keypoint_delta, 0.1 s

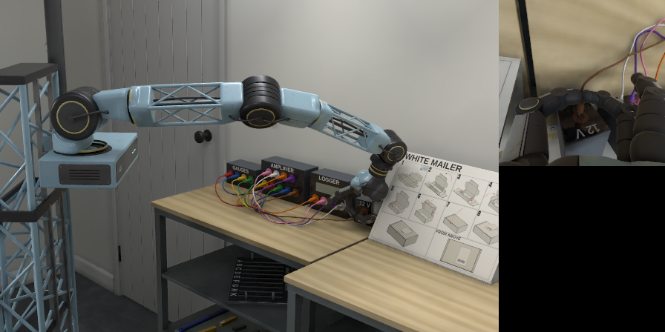R 354 719 2016, -29 93 24, -69 -38 62, 0, tips 0 -12 158, 30 95 176, 0 9 161, -30 95 176. Base. Camera 757, 0 26 97, 100 -1 0

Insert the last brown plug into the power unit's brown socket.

R504499507504502496497499502t500507496i500500500m500488493r500500500 B500500500
